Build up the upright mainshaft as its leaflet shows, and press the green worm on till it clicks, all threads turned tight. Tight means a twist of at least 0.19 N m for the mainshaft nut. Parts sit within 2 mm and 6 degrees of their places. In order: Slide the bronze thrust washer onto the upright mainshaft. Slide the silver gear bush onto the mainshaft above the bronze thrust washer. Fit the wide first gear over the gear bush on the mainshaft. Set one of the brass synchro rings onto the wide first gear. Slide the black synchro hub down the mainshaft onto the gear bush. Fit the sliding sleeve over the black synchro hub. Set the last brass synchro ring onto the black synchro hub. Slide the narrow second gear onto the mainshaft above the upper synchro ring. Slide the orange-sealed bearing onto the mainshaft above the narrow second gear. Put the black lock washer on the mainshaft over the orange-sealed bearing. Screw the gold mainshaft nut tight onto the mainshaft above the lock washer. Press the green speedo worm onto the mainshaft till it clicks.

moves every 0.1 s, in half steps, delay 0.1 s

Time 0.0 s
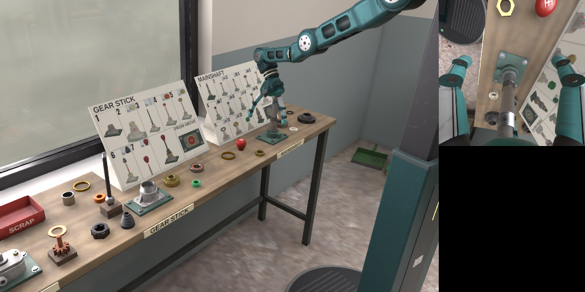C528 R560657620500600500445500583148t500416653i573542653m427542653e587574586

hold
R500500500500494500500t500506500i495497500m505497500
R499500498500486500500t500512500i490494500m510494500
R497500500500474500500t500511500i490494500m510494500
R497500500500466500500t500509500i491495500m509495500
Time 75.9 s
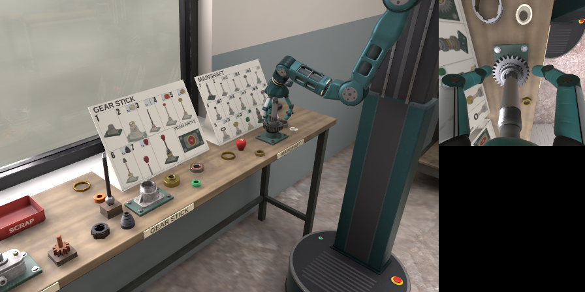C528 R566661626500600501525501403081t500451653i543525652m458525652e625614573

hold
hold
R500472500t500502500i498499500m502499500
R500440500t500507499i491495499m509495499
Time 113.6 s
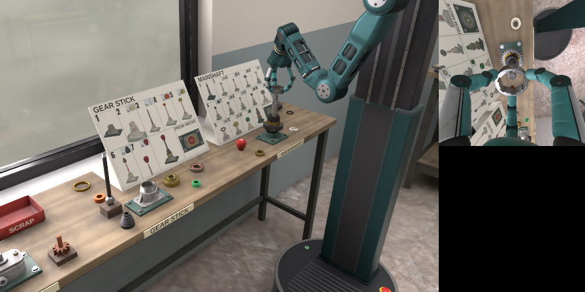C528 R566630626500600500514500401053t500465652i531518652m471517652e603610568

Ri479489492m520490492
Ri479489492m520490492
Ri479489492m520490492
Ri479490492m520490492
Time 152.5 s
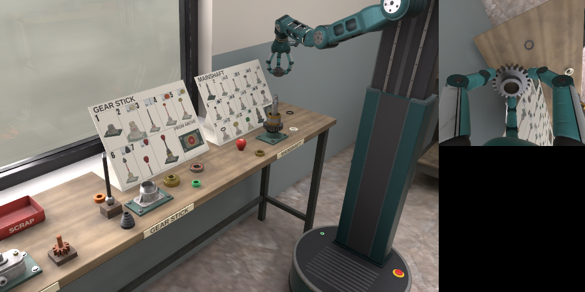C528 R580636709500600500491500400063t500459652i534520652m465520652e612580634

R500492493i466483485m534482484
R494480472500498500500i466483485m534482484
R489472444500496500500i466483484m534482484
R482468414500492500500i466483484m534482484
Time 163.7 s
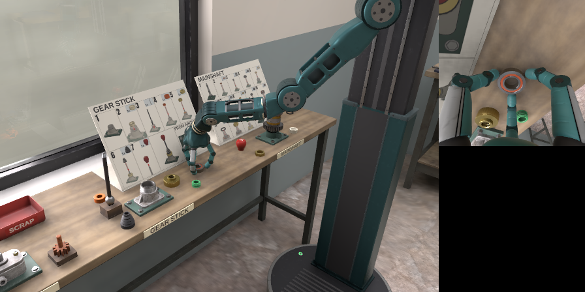C528 R487684556500600500574500433053t500466653i530517653m469518653e562606538

Rt500506500i495497500m505497500
Rt500500499i495497500m505497500
Rt500504499i496497499m504498499
Rt500511496i488493495m511493495
Rt500518494i481489491m519489491
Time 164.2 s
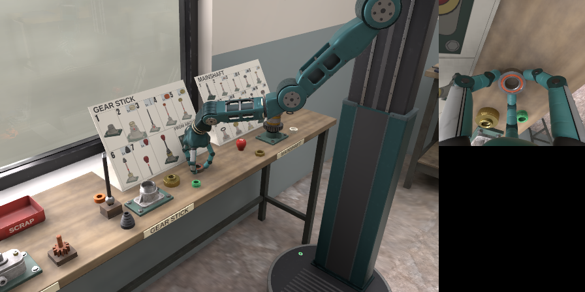C528 R487683556500600500574500432048t500468653i528516653m472516653e562606538

Rt500519493i478487490m521488490
Rt500518493i479488490
hold
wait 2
R507472503502502499500
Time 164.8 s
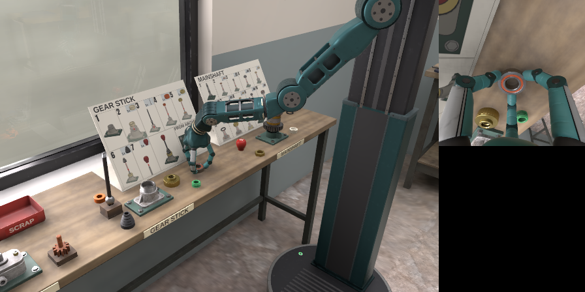C528 R487684556500600500574500432045t500470652i527515652m473516652e562606538

R517442507502504499500
R532416514500508500500
R547402518500512500500
R556394519499516498500
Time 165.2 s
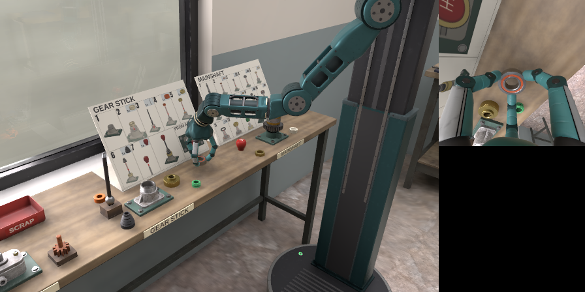C528 R491671558500600501571500429045t500470652i527515652m473516652e571612538

R557394520499516498500
R555396522499514498500
R555398522500514497500
R554398520500514497500
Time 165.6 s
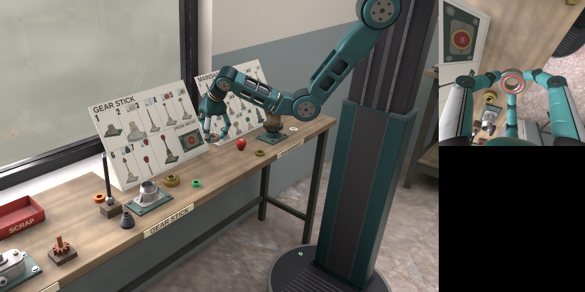C528 R503649562500600500563500422045t500470652i527515652m473516652e576615539

R554400520499514498500
R545416517499512498500
R532436514500510497500
R517464507500506497500
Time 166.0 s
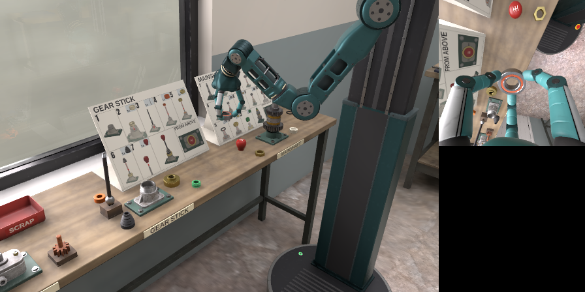C528 R513631565500600500556500417045t500470652i527515652m473516652e574613541

hold
hold
hold
hold
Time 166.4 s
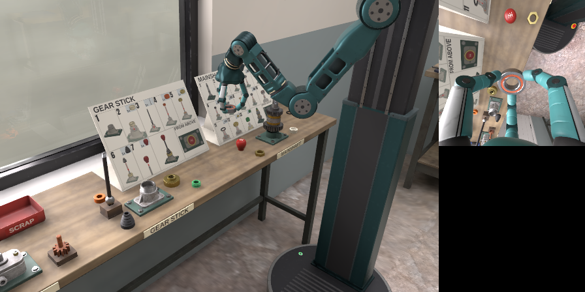C528 R515628566501600500554500416045t500470652i527515652m473516652e573613541

B493500500
B482500501
B469500501
B457500501
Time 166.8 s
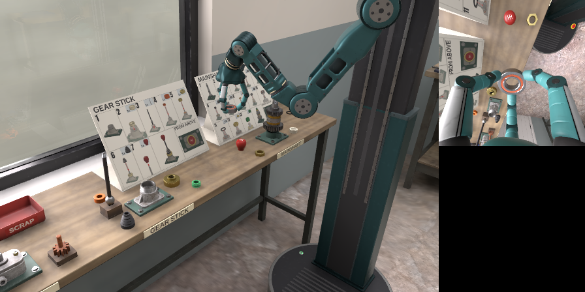C528 R517628568501600501554500416045t500470652i527515652m473516652e578613546

B447500501
B440500502
B436500503
B434500503
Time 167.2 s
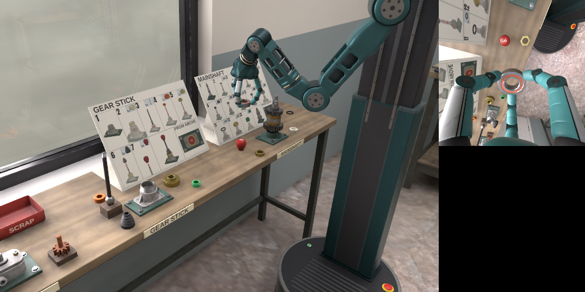C528 R533628586501600500555500416045t500470652i527515652m473516652e594613563

B435500503
B439500502
B446500502
B455500502
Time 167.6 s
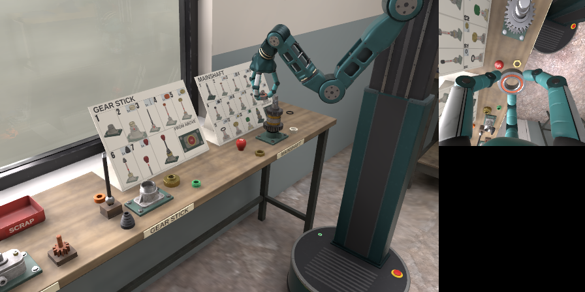C528 R551628605501600500555500417045t500470652i527515652m473516652e611613582

B466500501
B479500501
hold
hold
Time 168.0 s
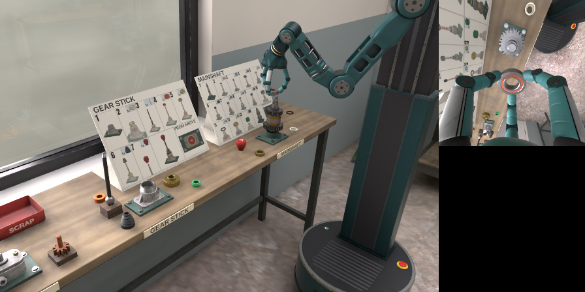C528 R560628614500600500556500417045t500470652i527515652m473516652e618613589

hold
hold
hold
hold
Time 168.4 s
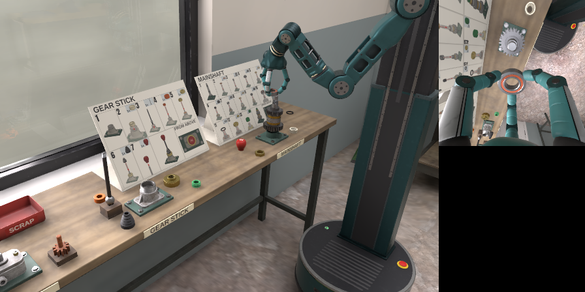C528 R559628612501600500556500417045t500470652i527515652m473516652e618613589

hold
Ri479487490m520487491
hold
hold
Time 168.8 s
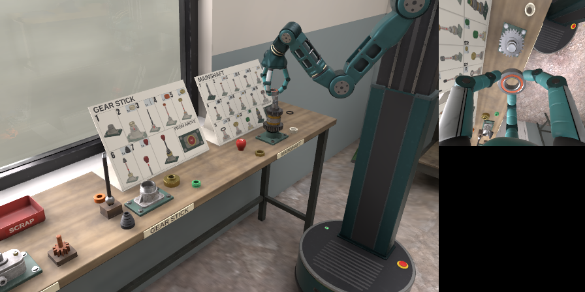C528 R559628613501600500556500417045t500470652i527515652m473516652e618613589

Ri480487490m520487491
Ri480487490m520487491
Ri480487490m520487491
Ri480487490m520487491
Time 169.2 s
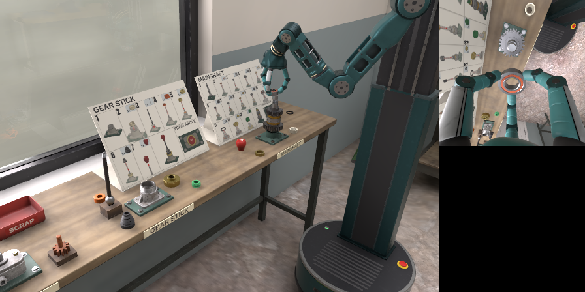C528 R559628613501600500556500417045t500470652i527515652m473516652e618613589

Ri480487490m520487491
Ri480487490m520487491
Ri480487490m520487491
Ri480487490m520487491
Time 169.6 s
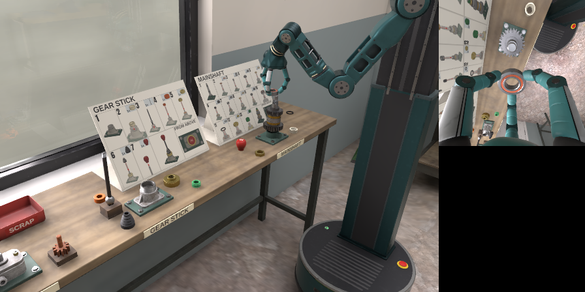C528 R559628613501600500556500417045t500470652i527515652m473516652e618613589

Rt500517494i480487490m520487491
R502500503i480487490m520487491
R510506517i480487490m520487491
R520512538500500503500i480487490m520487491
R528518556i480487490m520487491
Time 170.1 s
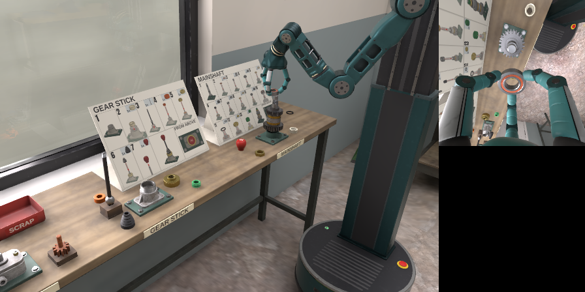C528 R560629615501600500556500417045t500470652i527515652m473516652e620614590

R532524561i480486490m520487491
R522532544i480486490m520487491
R512544521i480486490m520487491
R504554505i480486490m520487491
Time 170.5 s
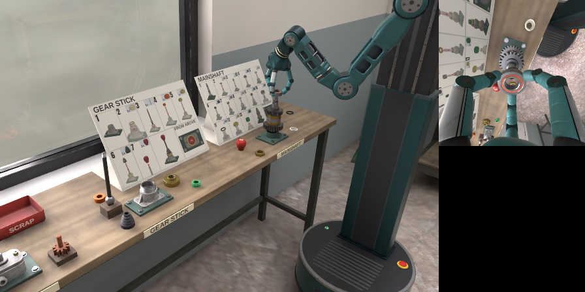C528 R565635626499600500556500417045t500470652i527515652m473516652e626617593

R500558500i480486490m520487491
R499548498i480486490m520487491
R502534499i480486490m520487491
R502518499i480486490m520487491
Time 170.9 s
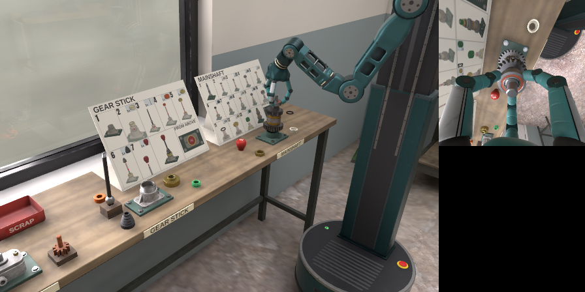C528 R565646626500600500555500417045t500470652i527515652m473516652e631619591

Ri480486490m520487491
Ri480486490m520487491
Ri480486490m520487491
Rt500513496i485489494m515490494
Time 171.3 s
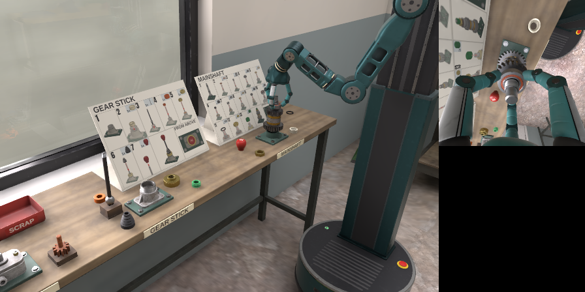C528 R565647626499600500555500417045t500470652i527515652m473516652e631619591

R502500499500500497500t500504498i495496498m505496498
Rt500499500i501500500m499500500
R500498500t500499500
R500496500t500499500i501501500m499501500
R500492500t500498500i502501500m498501500
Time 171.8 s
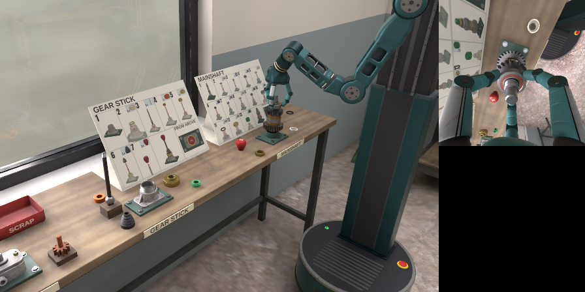C528 R565647626501600500555500417049t500467653i528516653m471517652e631619591

R500484500t500494500i505503500m495503500
R500464500t500493500i506503500m494503500
R501442502m496502500
R506422515500504500500t500498500
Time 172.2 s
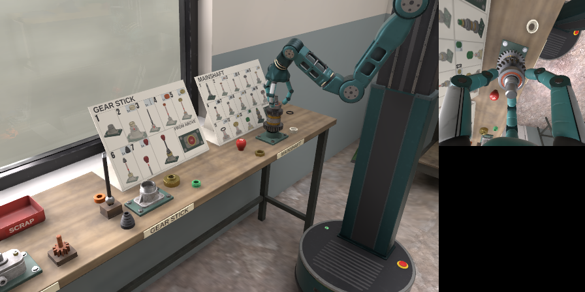C528 R566642626500600500556500417061t500461653i533519653m466519652e628617592

R513418535500510500500
R527446564500520500500
R537486589499526498500
R542528595499526498500
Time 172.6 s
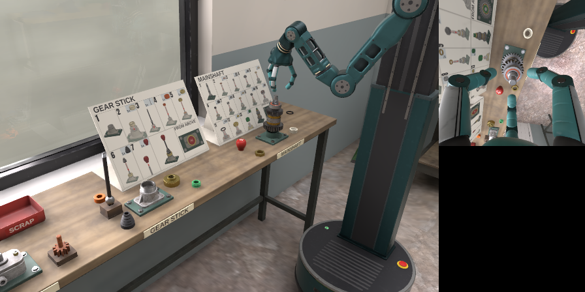C528 R570629635500600500547500412063t500460653i534520653m466520652e623614599

R539554591500524500500
R537570585500524500500
R536572583502522499500
R534572581503522500500
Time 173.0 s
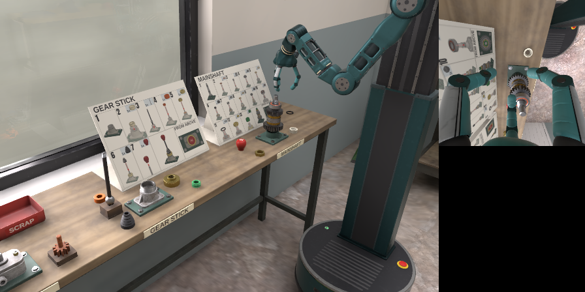C528 R578640654501600499530499405063t500460653i534520653m466520652e629615604

R536572583503520500500
R536574583503520500500
R536574583503520500500
R536572583503518500500
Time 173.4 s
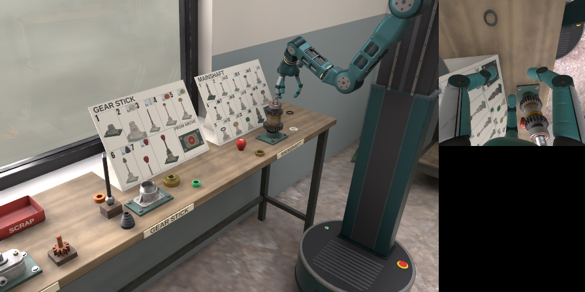C528 R586655671501600499516499401063t500460653i534520653m466520652e632615610

R536572583501518502500
R533570583501518502500
R533570580503516500500
R527558567503512500500
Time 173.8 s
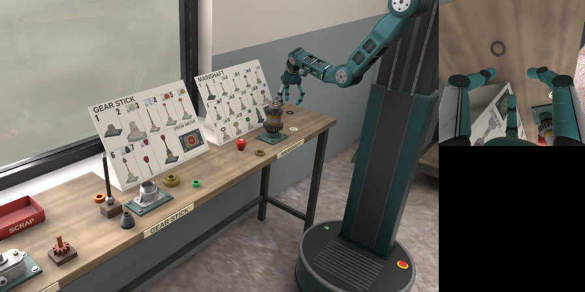C528 R593670689501600499503499400063t500460653i535520653m466520652e632610620

R520542548503508500500
R509522526503504500500
hold
R500500500
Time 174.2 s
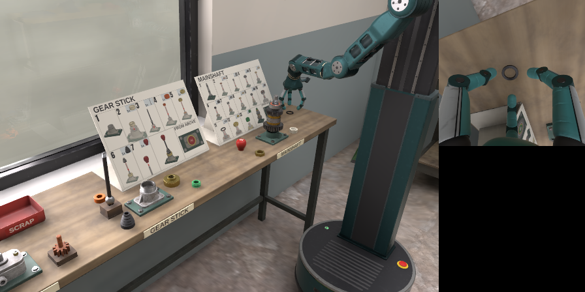C528 R597677697500600499498499400063t500460653i535520653m466520652e631606626

hold
hold
hold
hold
R501518502500502500500t500506500i495497500m504497500
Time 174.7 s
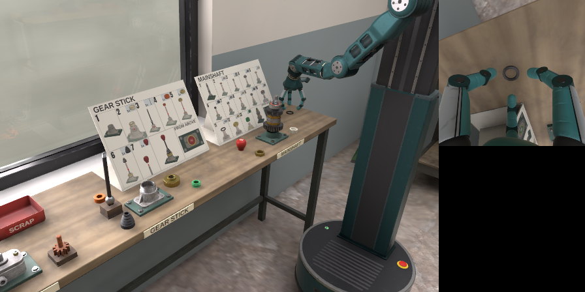C528 R597677697500600500498500400063t500460653i535520653m466520652e631606625

R502532503
R501534504501502502500t500506500m504497500
R500526503t500506500i495497500m504497500
R500516500t500506500i495497500m504498500
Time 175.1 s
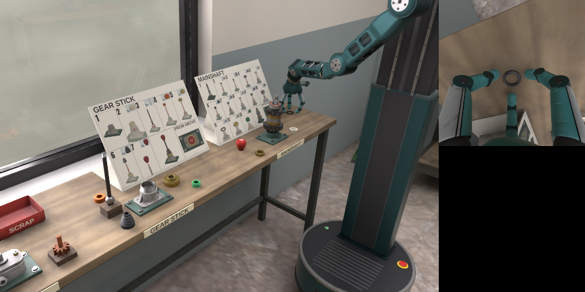C528 R597684698500600500496500400050t500468653i529517653m470517652e630604628

Rt500506500i495497500m504498500
Rt500506500i495497500m504498500
Rt500506500i495497500m504498500
Rt500506500i495497500m504498500
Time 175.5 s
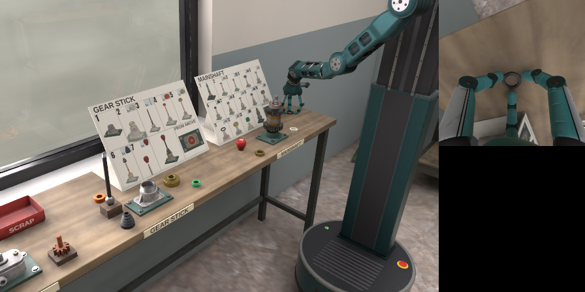C528 R597684698500600500496500400038t500475653i525514653m475515652e630604628

Rt500506500i495497500m504498500
Rt500506500i495497500m504498500
Rt500506500i495497500m504498500
Rt500502499i498499499m501499499
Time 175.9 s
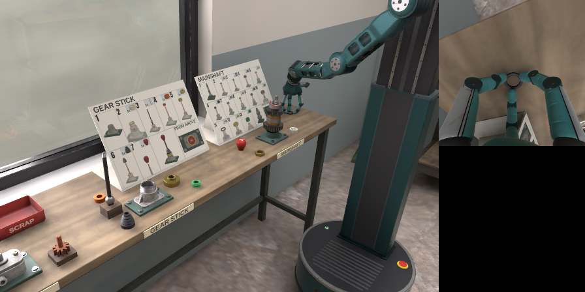C528 R597684698500600501496501400029t500481653i521512653m478512652e630604628

Rt500504498i494497498m505497498
Rt500506497i492496496m507496497
hold
Rt500505498i493496497
Rt500503499i492495497m507496498
Rt500504498i491495496m508495497
Ri490494495m509495496
Rt500505498i489494495
hold
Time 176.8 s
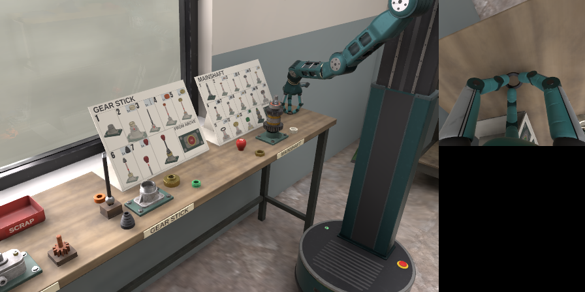C528 R597684698500600501496501400023t500486651i519511652m480511652e630604628

hold
R500504497499500498500
R500500497
R500494497
R500486500
R500466503500502500500
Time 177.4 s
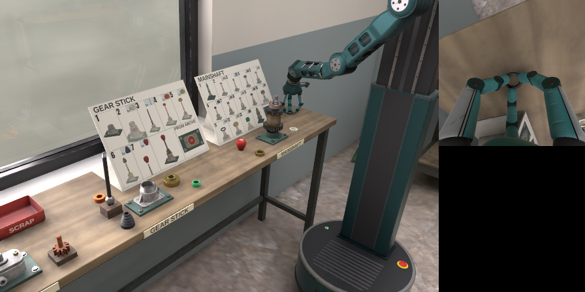C528 R597682698500600500496500400023t500486651i519511652m480511652e630604627

R500448503
R497424502498504501500
R494408505
R494398505499504498500
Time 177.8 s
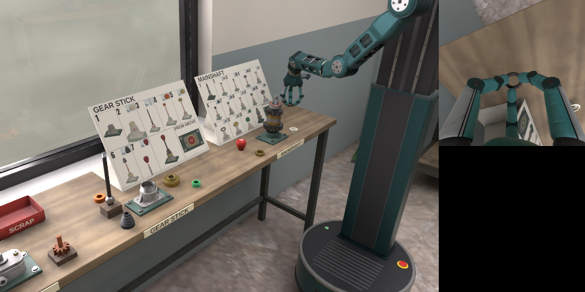C528 R596668699500600500494500400023t500485651i519511652m480511652e631606626

R494396505499504498500
R494394505499504498500
R494396505500504500500
R494398505500504500500
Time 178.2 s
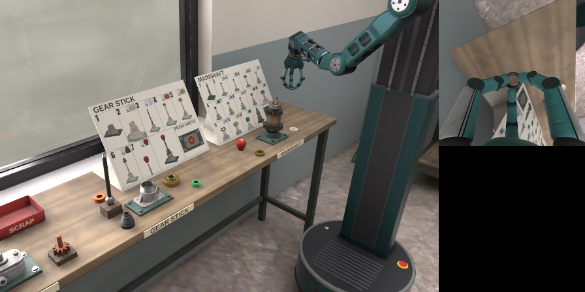C528 R595646700500600500491500400023t500485651i519511652m480511652e629603628

R494402505499504498500
R495420504
R497442502497502500500
R498470501
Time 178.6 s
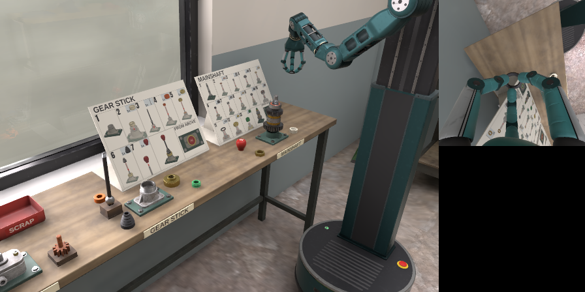C528 R594629700500600499489500401023t500485651i519511652m480511652e625598633

hold
hold
hold
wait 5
B502500500
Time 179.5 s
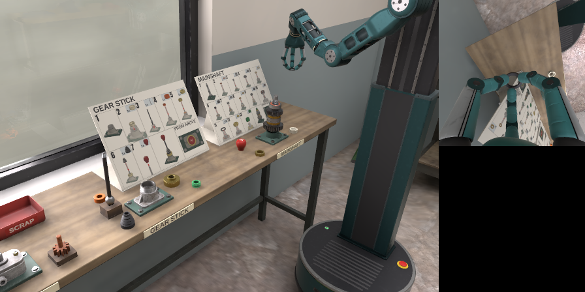C528 R594628701500600499489499401023t500485651i519511652m480511652e625597633

B507500500
R499500498 B515500500
B524500500
B533500500
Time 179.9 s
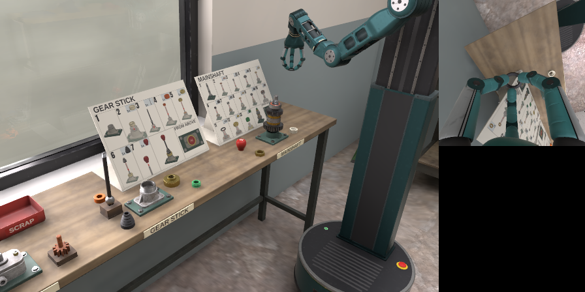C528 R592628698500600499489499401023t500485651i519511652m480511652e621597629

R495500494502500499500 B540500500
B547500501
B553500501
B559500501
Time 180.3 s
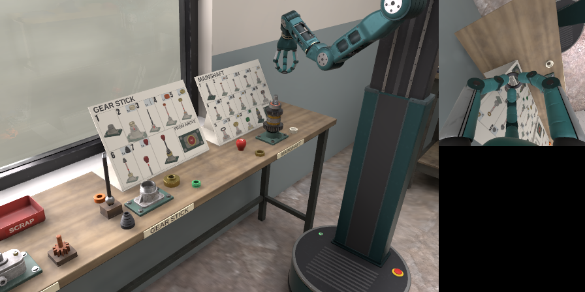C528 R580628684500600499489499401023t500485651i519511652m480511652e609597615

B564500500
B568500500
B571500501
B572500501
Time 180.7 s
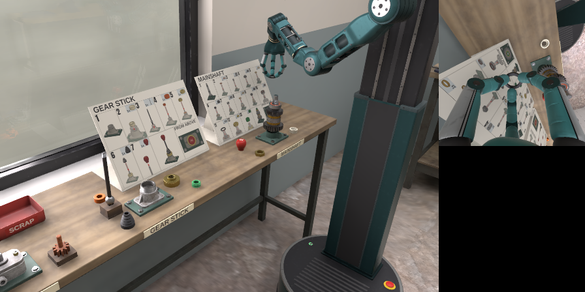C528 R561628664500600499489499401023t500485651i519511652m480511652e590597594

B574500501
B574500501
B573500501
B571500501
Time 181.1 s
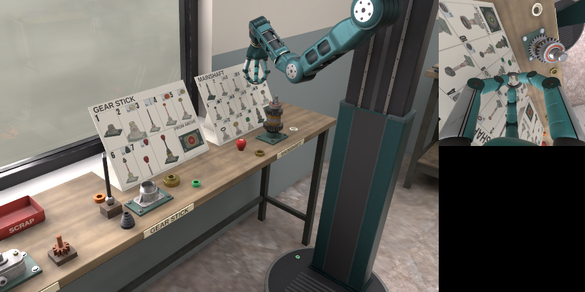C528 R541628641500600499489499401023t500485651i519511652m480511652e569597571

B568500501
B564500501
B559500500
B554500500
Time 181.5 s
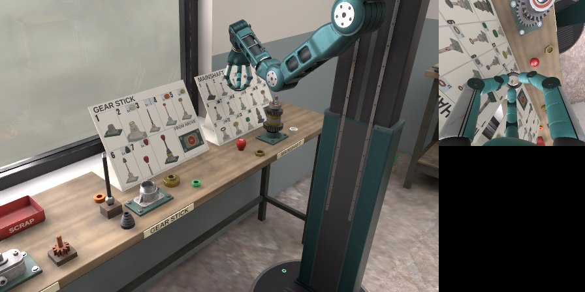C528 R522628619501600500490500401023t500485651i519511652m480511652e551597550

B548500500
B540500501
B533500501
B525500500
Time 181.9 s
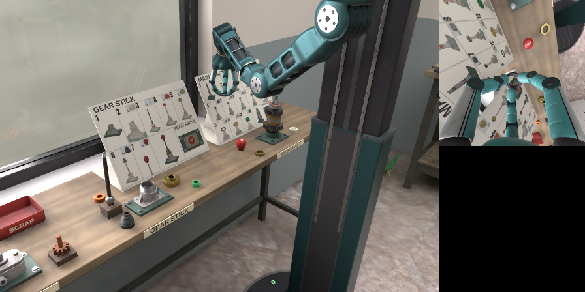C528 R509628605501600500490500401023t500485651i519511652m480511652e540597537

B517500500
B508500500
B502500495
B499500481
